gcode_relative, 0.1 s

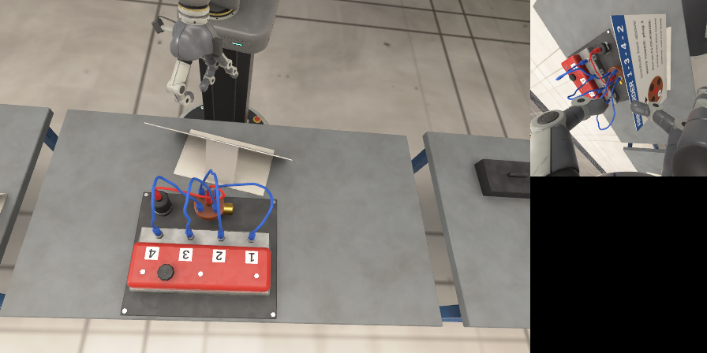R 471 58 411, 32 4 -95, -90 33 -29, 36, tips 0 -31 158, 30 125 157, 0 29 160, -30 124 157. Base. Camera 955 244 1055, -43 2 -90, -18 98 11

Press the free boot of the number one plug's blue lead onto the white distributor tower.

G91 G1 X-1.2 Y-2.3 Z4.3 A0.0 B0.0 C0.0 S36.3
